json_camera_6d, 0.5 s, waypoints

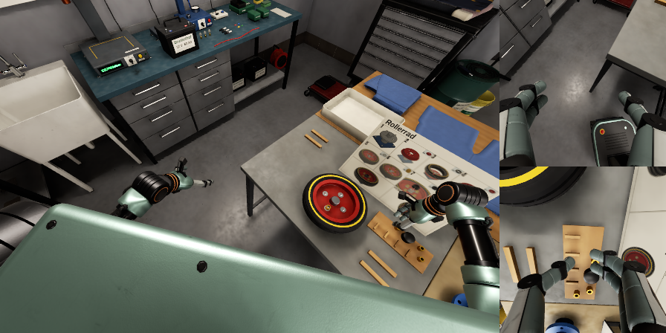R 559 201 691, -1 52 86, 70 -61 37, 22, tips 0 -20 145, 12 18 146, -12 19 147. L -211 39 730, 25 -8 97, 92 34 -21, 107, tips 0 63 145, 12 -61 147, -12 -62 147. Base. Camera 797, 0 -51 -86
{"right": {"position": [0.559, 0.201, 0.691], "rotation": [-0.716, -0.600, 0.357, 0.698, -0.612, 0.373], "gripper": 0.022, "thumb": [0.000, -0.020, 0.145], "index": [0.012, 0.018, 0.146], "middle": [-0.012, 0.019, 0.147]}, "left": {"position": [-0.211, 0.039, 0.730], "rotation": [0.313, -0.937, -0.154, 0.917, 0.340, -0.207], "gripper": 0.107, "thumb": [0.000, 0.063, 0.145], "index": [0.012, -0.061, 0.147], "middle": [-0.012, -0.062, 0.147]}, "base": [0.000, 0.000, 0.000]}

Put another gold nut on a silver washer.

{"right": {"position": [0.609, 0.234, 0.722], "rotation": [-0.929, -0.320, 0.187, 0.371, -0.797, 0.477], "gripper": 0.022, "thumb": [0.000, -0.019, 0.145], "index": [0.012, 0.018, 0.146], "middle": [-0.012, 0.019, 0.147]}, "left": {"position": [-0.211, 0.039, 0.730], "rotation": [0.312, -0.938, -0.154, 0.918, 0.339, -0.207], "gripper": 0.107, "thumb": [0.000, 0.063, 0.145], "index": [0.012, -0.061, 0.147], "middle": [-0.012, -0.062, 0.146]}, "base": [0.000, 0.000, 0.000]}
